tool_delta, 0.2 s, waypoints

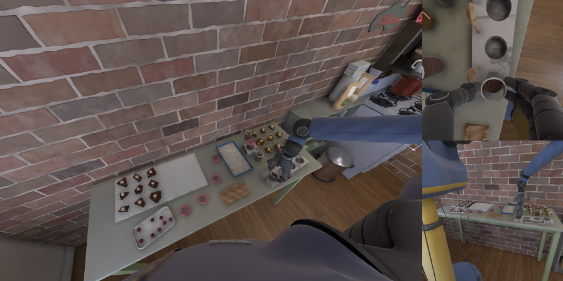R 384 807 431, 0 100 -1, 51 -1 -86, 44, tips 0 -34 176, 15 32 178, -15 34 178. Base. Camera 882, 0 76 65, 100 1 0

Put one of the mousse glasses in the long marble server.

R500500500500500499504t500497500i500502500m500502500 B500500500
